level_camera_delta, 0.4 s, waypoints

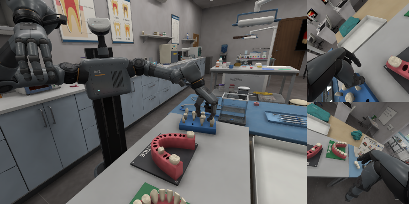R -300 45 413, 0 100 0, 49 0 -87, 96, tips 17 -13 122, 29 106 123, 6 107 125, -18 107 121. L 221 294 606, -8 99 9, -81 -12 57, 17, tips 17 -23 123, 26 -70 124, 6 -44 75, -13 -40 67. Base. Camera 410, -2 33 94, 100 5 0

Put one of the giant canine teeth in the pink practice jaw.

R500500500 L562516550504444505499t500500500i500501500m500500500r500500500
